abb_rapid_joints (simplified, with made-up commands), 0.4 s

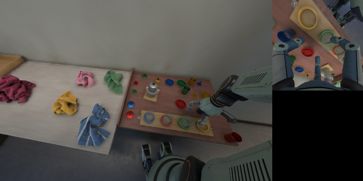R joints 38 -7 136 10 43 -134, 216 -173 922, 0 0 -100, 0 100 0, 78, tips 0 -47 146, 41 24 146, -40 23 146. Torso joints 185. Base. Camera 51 203 1426, 60 -6 -80, -10 -100 0
MoveAbsJ [37.8,-7.0,136.1,9.7,43.1,-134.5], v10, fine, tool0;
g_MoveTo 77.9;
Set_thumb [0.0,-46.9,146.0];
Set_index [40.9,23.5,146.4];
Set_middle [-40.4,23.5,146.3];
Set_torso [185.2];
Set_base [0.0,0.0,0.0];

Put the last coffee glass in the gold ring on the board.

MoveAbsJ [47.5,4.6,122.3,10.9,46.6,-144.5], v300, fine, tool0;
g_MoveTo 78.9;
Set_thumb [0.0,-47.2,146.1];
Set_index [41.2,23.9,146.5];
Set_middle [-40.8,23.6,146.3];
